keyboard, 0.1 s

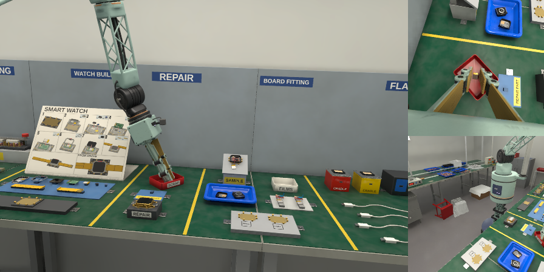R -127 399 1056, 44 90 -4, -10 0 -99, 23. Base. Camera 432, 1 22 98, 100 -4 0

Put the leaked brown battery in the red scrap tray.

> r4 z8
